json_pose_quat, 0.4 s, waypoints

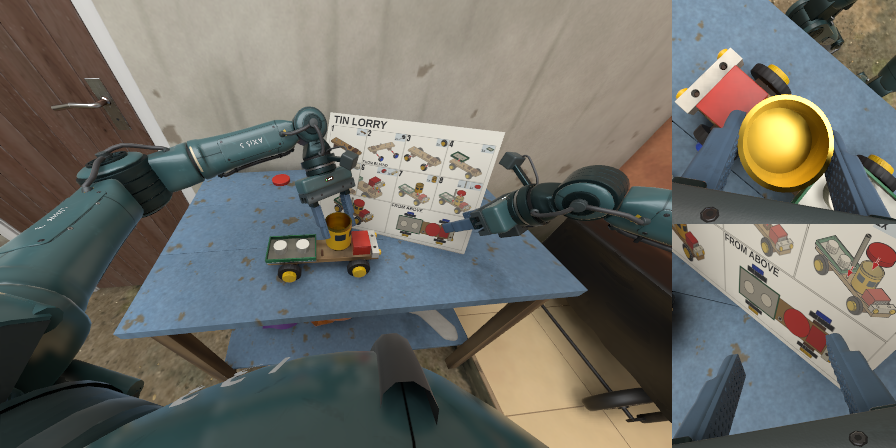R 525 -172 124, 45 46 -77, 71 -71 -1, 62. L 451 89 124, -34 -37 -86, -73 69 0, 56. Base. Head 13 44. Camera 110 18 468, 70 16 -69, 22 -98 0
{"right": {"position": [0.525, -0.172, 0.124], "rotation": [0.133, -0.869, -0.359, -0.314], "gripper": 0.062}, "left": {"position": [0.451, 0.089, 0.124], "rotation": [0.239, 0.382, -0.887, 0.103], "gripper": 0.056}, "base": [0.000, 0.000, 0.000], "head": [0.221, 0.767]}

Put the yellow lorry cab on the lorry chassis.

{"left": {"position": [0.450, 0.090, 0.118], "gripper": 0.046}, "head": [0.219, 0.767]}
